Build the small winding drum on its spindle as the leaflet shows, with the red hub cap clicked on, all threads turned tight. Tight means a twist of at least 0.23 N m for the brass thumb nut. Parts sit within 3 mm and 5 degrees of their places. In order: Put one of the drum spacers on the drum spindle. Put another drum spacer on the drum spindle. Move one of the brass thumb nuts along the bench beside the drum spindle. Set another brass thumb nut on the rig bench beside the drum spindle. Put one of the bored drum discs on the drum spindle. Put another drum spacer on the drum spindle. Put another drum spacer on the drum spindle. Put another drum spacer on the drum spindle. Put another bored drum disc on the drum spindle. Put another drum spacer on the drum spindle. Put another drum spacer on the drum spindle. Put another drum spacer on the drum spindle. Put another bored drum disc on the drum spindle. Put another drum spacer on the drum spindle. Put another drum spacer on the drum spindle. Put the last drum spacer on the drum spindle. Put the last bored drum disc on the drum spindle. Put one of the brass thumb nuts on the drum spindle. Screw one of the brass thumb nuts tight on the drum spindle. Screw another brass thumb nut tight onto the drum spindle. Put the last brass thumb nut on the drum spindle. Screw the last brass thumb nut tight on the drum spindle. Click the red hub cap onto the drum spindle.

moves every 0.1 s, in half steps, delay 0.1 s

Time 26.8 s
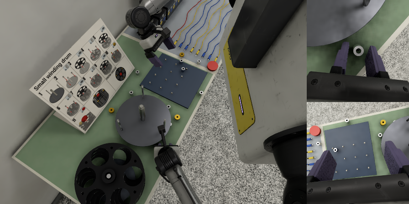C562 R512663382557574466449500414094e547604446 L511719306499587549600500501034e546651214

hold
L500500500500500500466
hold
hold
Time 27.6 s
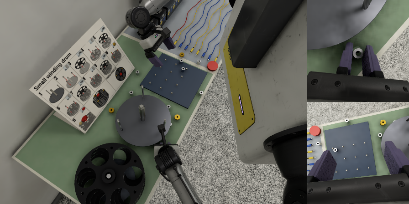C562 R512663382557574466449500414094e547604446 L511720307499587549600500501018e546651215

hold
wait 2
L499490491
L500474487
L499442496500504500500e494492477
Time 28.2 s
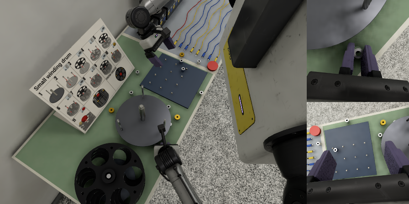C562 R512663383557574466449500414094e547604446 L511719306499587549600500501017e546651214

L498416514500508500500e483494486
L493396536500516500500e466498502
L493390550500524500500e449502522
L493390556500528500500e441504536
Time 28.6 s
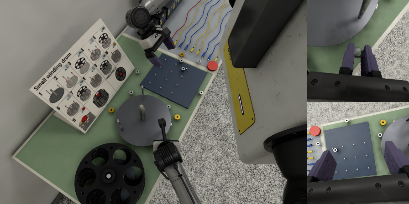C562 R512663382557574466449500414094e547604446 L511704308502587549600500496017e543650212

L492400552501526498500e439504540
L494422540501520498500
L495446528500514500500
L498472514
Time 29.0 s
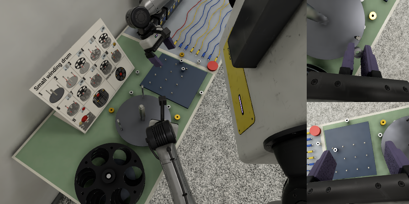C562 R512663382557574466449500414094e547604446 L509683318510587548598500479017e532651219

hold
hold
hold
L504506514
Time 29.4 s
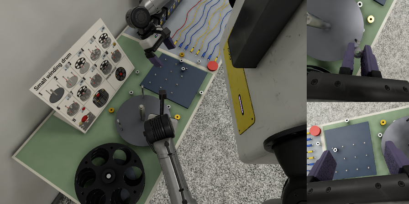C562 R512663382557574466449500414094e547604446 L509680320512587548597500476017e530651221

L509510526
L509514524
L503518509
L501534498
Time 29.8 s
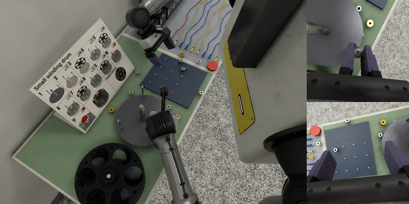C562 R512663383557574466449500414094e547604446 L510682324512587548597500476017e531652224

L501552498
L502576501e506500500
L500594500
L498592499
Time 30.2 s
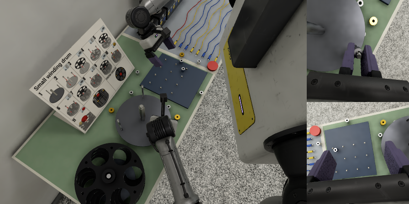C562 R512663382557574466449500414094e547604446 L510692324512587548597500476017e532652224

L500580500
L502558501
L501536498500500500511
L501518498
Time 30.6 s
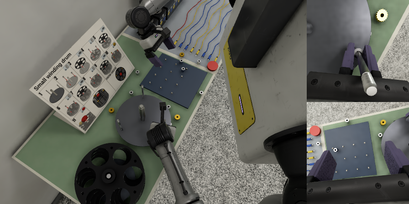C562 R512663382557574466449500414094e547604446 L510709324512587548597500476017e534653227

hold
L500500500
hold
hold
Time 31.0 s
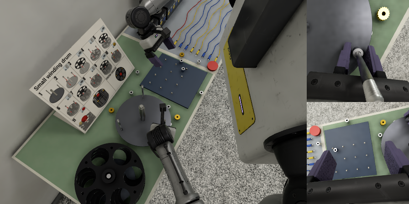C562 R512663382557574466449500414094e547604446 L510711323512587548597500476028e535653227

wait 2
R503514490504516501460 L495476488e491496482
R507532479508536500460 L489450476500500500537e488490465
R510550468513556500460 L471428453504496499500e484482445
R510560461516568501500 L450420438507492498500e480476431
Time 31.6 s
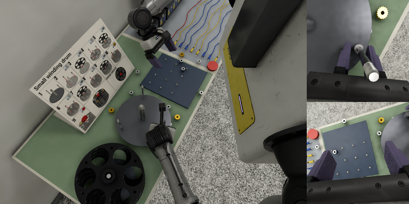C562 R513666381553576462439502421094e549604446 L509706321512587548597500476028e533652224

R511564459518572503500 L427428425511488499500e474470423
R511564459518574503500 L410444418513486498500
R512564462518576503460 L403458413516486497500
R511566464518576502460 L399466414515486498500
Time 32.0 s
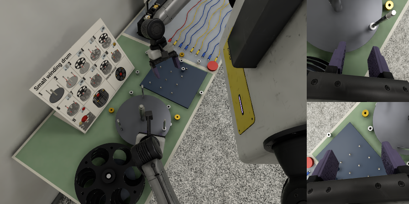C562 R515679373530581450409509460079e557607444 L496692307509583555599501483049e529646209

R511566464518576502464 L400472412515484498500
R511566464518576503500e582558444 L400474412515484498500
R511566464518576503500e597568423 L401474413515484498500
R513566466518576502500 L410478420515486500500
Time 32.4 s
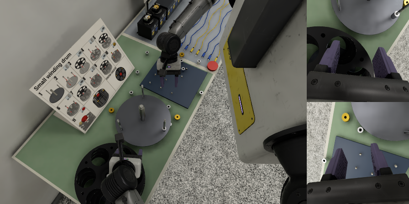C562 R517692365502588452401510514043e571616436 L476685289504577564600500494065e524638196

R511564470518574502500 L427482438513488500500
R513560473518570502500 L452488458508492500500
R511550478516558501500e590550367 L475494480
R509534484512542502500e568534381
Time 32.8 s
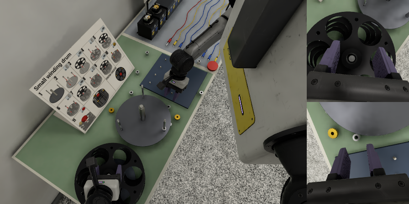C562 R519704359482592466418505557034e591630414 L461681277499571570600500502065e522633190

R504518493506522500500e540518426
hold
hold
hold
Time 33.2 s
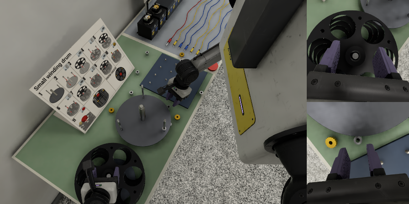C562 R520710356475594477435501576034e600634398 L459681275498571571600501503065e521633190

R498518499e502508480
R497538501501500503500e506514460
R498548499e505518451
R499544497e502518453
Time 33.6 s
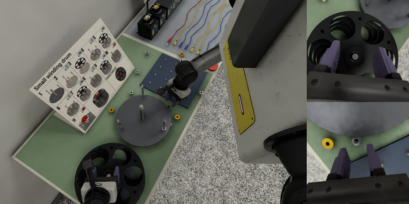C562 R520713357474594478435500576034e601636394 L459681275498571571600501503065e521633190

R494530494e499518458
R490516493e496514465
R492506493e496508480
Re498502493
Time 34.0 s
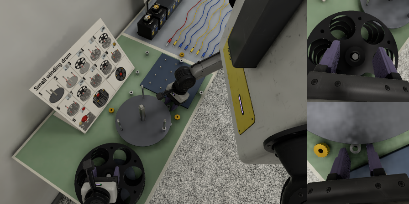C562 R519720356474594478435500576034e601639386 L459681275498571571600501503065e521633190

hold
R500498500500500500466
hold
R500500500
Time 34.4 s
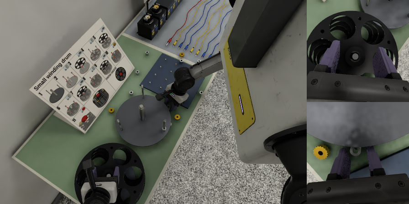C562 R518720355474594478435499576034e601639385 L459681275498571571600501503065e521633190

hold
hold
hold
hold
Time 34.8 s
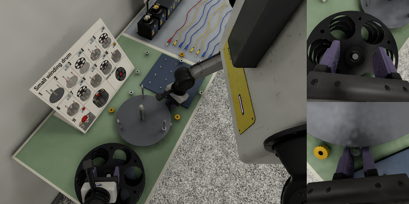C562 R518720355474594478435500576020e601639385 L459681275498571571600501503065e521633190

hold
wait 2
R506488506
R508470509500498500500
R494442506500490500500
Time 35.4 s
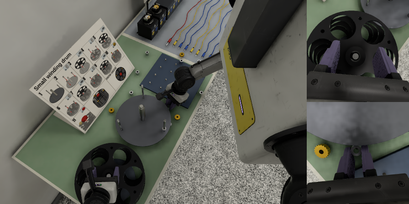C562 R519719356474594478435500576017e601639386 L459681275498571571600501503065e521633190

R467418498500480500500
R435404492500464500500
R416404488500454500500e406520573
R405406487500448500500
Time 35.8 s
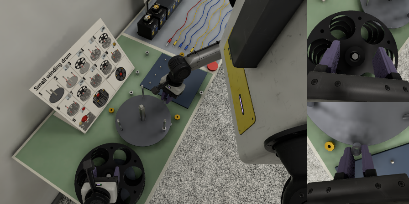C562 R511702356478594474422499563017e598638393 L460681275498571571600501503065e521633190

R402410484499446497500
R400420471499442497500
R396434457500440500500
R394454442500440500500
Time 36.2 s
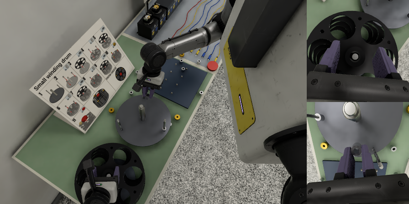C562 R491685351490594467404500528017e572643405 L459681275498571571600501503065e521633190

R396472430500442500500
R403492422498446499500
R412504420500450500500
R434508436500462500500
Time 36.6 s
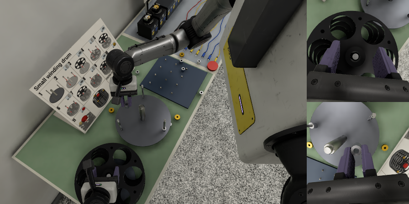C562 R471680337504594466401500488017e540647399 L459681275498571571600501503065e521633190

R457504457500474500500
R479504481
hold
R500500500499500502500
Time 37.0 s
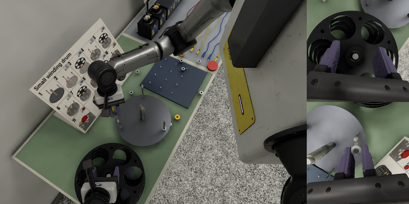C562 R462681329510594467404500472017e525647390 L459681275498571571600501503065e521633190

hold
R501500498
R505504489
R510506480
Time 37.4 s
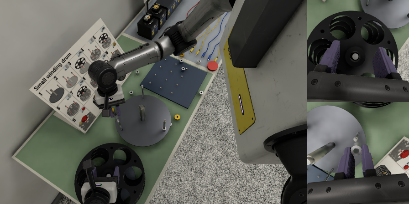C562 R463681329509594467404499472017e525647390 L459681275498571571600501503065e521633190

R510512482
R503518490
R500536500
R500554500
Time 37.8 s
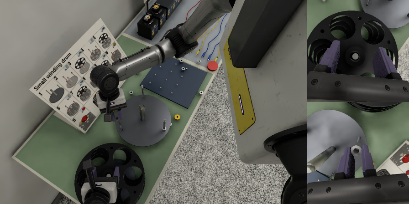C562 R464684326509594467404500472017e526648388 L459681275498571571600501503065e521633190

R500578500e506504494
R501590498
R500590500
R502576501
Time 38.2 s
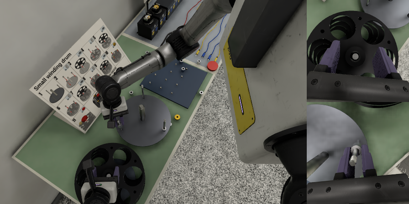C562 R464698326509594467404500472017e527649386 L459681275498571571600501503065e521633190

R500556500
R500536500500500500510
R500516500
hold
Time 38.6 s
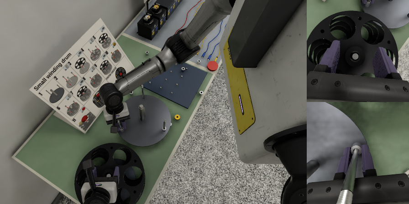C562 R464711326509594467404500472017e528650383 L459681275498571571600501503065e521633190

R500500500
hold
hold
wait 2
R497474510
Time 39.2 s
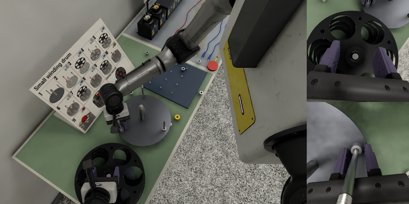C562 R464711326509594467404500472027e528650383 L459681275498571571600501503065e521633190

R496450526500496500507
R501450565497478497500
R512470602494458494500
R519496627490442491500
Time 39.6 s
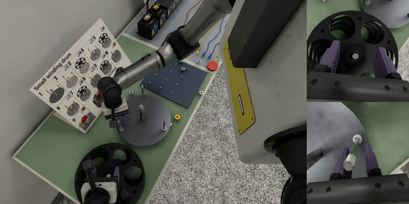C562 R464704331512594467406500467027e527648389 L459681275498571571600501503065e521633190

R524518633487434490500
R525528634487432490500
R523526627488434490500
R519520600492448491500
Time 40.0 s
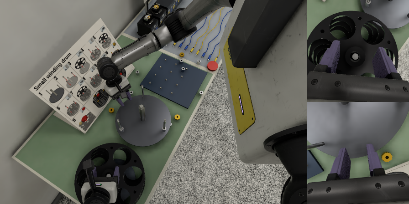C562 R468706358532590469429501430034e525641404 L459681275498571571600501503065e521633190

R512514569494464494500
R506508533497482497500
hold
hold
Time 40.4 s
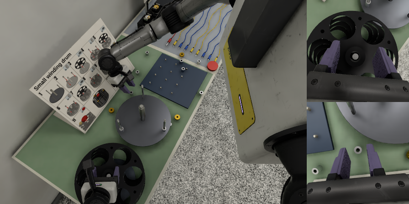C562 R471709373543587475451500413034e522637409 L459681275498571571600501503065e521633190

R500500500500500500500
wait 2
R503522499
R505544497
R505554497
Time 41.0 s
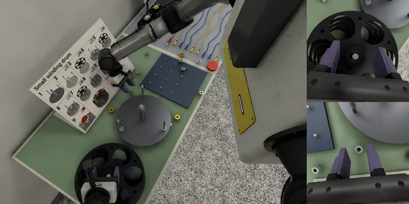C562 R471710374544587475451500413034e522637408 L459681275498571571600501503065e521633190

R501546498
R498528499
hold
hold
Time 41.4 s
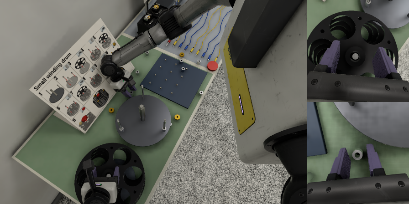C562 R472720373544586475451500413034e520639403 L459681275498571571600501503065e521633190

R501500503502500501466
hold
R500500500
hold
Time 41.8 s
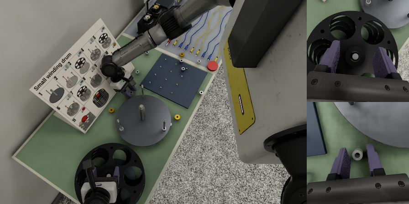C562 R472720373543587476451500413034e520639404 L459681275498571571600501503065e521633190

hold
hold
hold
hold
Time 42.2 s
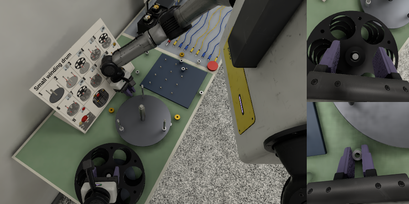C562 R472720373543587476451500413017e520639403 L459681275498571571600501503065e521633190

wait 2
R500478500
R503454499
R510428495500506500500e525482548
R523412486498512499500
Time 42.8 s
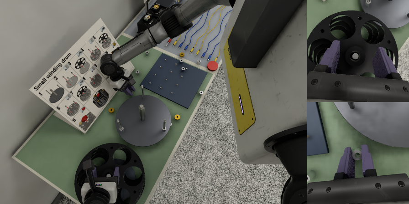C562 R472715373543587476451500413017e522639406 L459681275498571571600501503065e521633190

R534400479498520499500
R542398473499524497500
R542404473499524497500
R537412474499522497500
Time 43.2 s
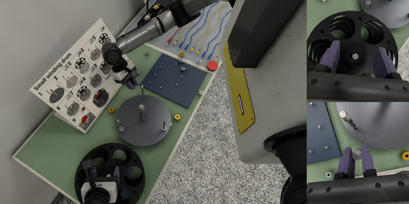C562 R478696369540587471441500420017e531635417 L459681275498571571600501503065e521633190

R529432480498518499500
R519454487498512499500
R511478493
hold
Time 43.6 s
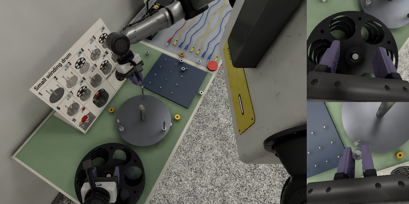C562 R484682365536587466431500427017e537632422 L459681275498571571600501503065e521633190

hold
hold
R511502491
R520506483
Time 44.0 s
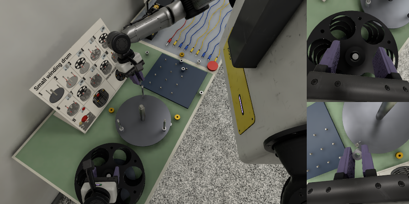C562 R484681365536587465431500428017e538632423 L459681275498571571600501503065e521633190

R519512485
R508518494
R500532500
R500552500
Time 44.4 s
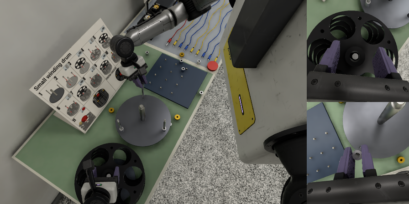C562 R487684363536587465431500428017e539633422 L459681275498571571600501503065e521633190

R503576499
R503592499
R500592500502502501500
R500580500
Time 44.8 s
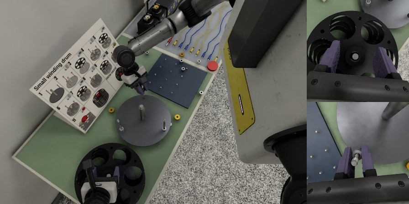C562 R487697363536586465431500428017e540637417 L459681275498571571600501503065e521633190

R500556500
R500536500500500500510
R500518500
hold
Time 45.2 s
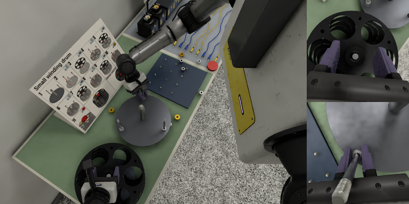C562 R487710363536586465430500428017e539640412 L459681275498571571600501503065e521633190

hold
hold
hold
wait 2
R491478510
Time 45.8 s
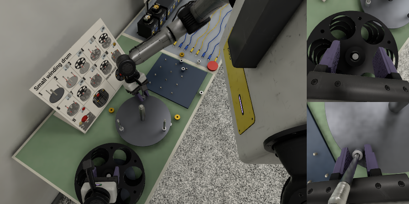C562 R487711362536586465430500428027e539640412 L459681275498571571600501503065e521633190

R477458514501498503515
R446456506508492513500
R418472489516486524500
R397500466523480532500
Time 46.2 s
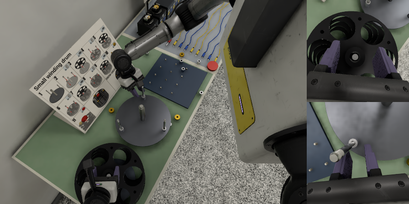C562 R480704364532590470433499426028e536638414 L460681276498571571600501503065e521633190

R392522452528478538500
R393534446528476538500
R400532450527478536500
R421524463521484527500
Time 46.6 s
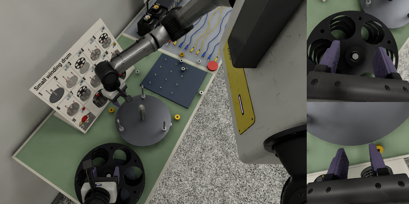C562 R461707356514598488444498417042e522641403 L459681275498571571600501503065e521633190

R447516475514490521500
R476510488507494511500
hold
hold
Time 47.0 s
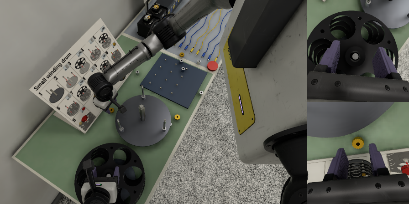C562 R449711350500600500452500412042e514641394 L459681275498571571600501503065e521633190

R500500500
R500504500
R500524500
R501544498500502500500
R503554499
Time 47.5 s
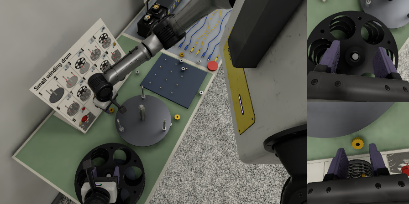C562 R449713350500600500452500413042e514642393 L459681275498571571600501503065e521633190

R501546498
R500528500
hold
hold
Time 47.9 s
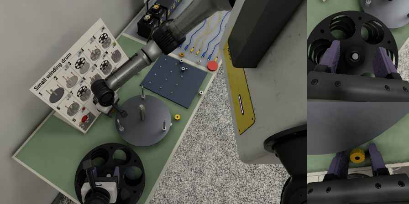C562 R449722350500600500451500413042e514643389 L459681275498571571600501503065e521633190

R500500500499500502460
R500500500500500500460
R500500500500500500460
hold
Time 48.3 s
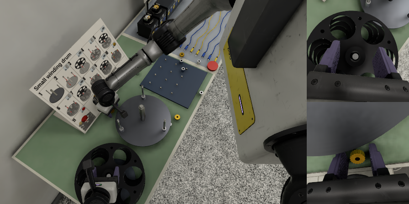C562 R449722350500600500451500413042e514643389 L459681275498571571600501503065e521633190

hold
R500500500500500500467
hold
hold
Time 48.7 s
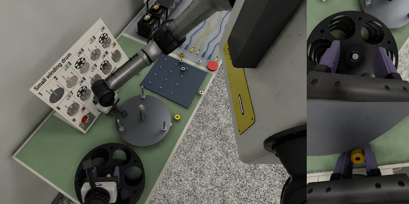C562 R449722350500600500451500413025e514643389 L459681275498571571600501503065e521633190

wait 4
R499474502
R492450504e495488528
R464432514
R435432515
